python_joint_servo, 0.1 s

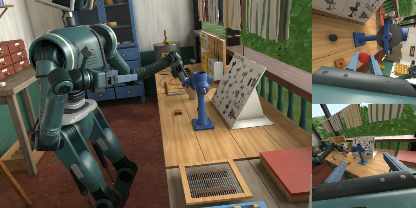R joints 4 31 45 122 -74 89 -36, 380 -324 356, 60 79 -14, 80 -60 1, 110. L joints 10 34 4 104 -98 78 13, 481 238 160, 40 -74 -54, -15 -63 76, 30. Torso joints 438. Base. Camera 739 -1169 560, -28 90 -33, 96 25 -11
right.servo_j([0.075, 0.536, 0.781, 2.125, -1.292, 1.553, -0.629])
right.gripper.move(0.110)
left.servo_j([0.183, 0.595, 0.069, 1.810, -1.712, 1.364, 0.231])
left.gripper.move(0.030)
torso.move(0.438)
base.move(0.000, 0.000, 0.000)

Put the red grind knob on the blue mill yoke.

left.servo_j([0.181, 0.555, 0.127, 1.759, -1.620, 1.343, 0.247])
left.gripper.move(0.019)
